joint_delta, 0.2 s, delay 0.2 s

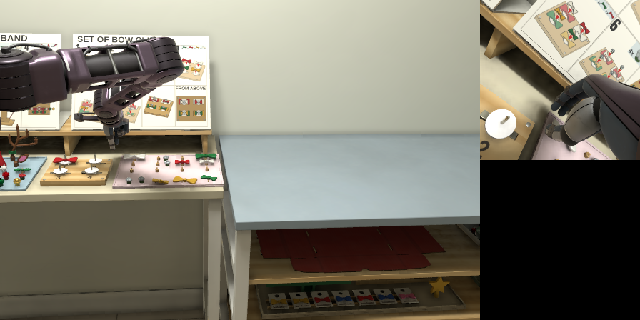R joints 95 35 -125 109 24 -42 91, 532 -62 68, 15 6 -99, 91 38 16, 20, tips 13 23 104, 20 55 106, 6 55 105, -8 34 55, -18 33 50. Torso joints 616. Base. Camera -618 -817 578, 88 28 -38, 31 -95 3

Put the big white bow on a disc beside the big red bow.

R480545499411512615424501t500500500i499500499m500499499r500500499l500500500 T491 B500500500
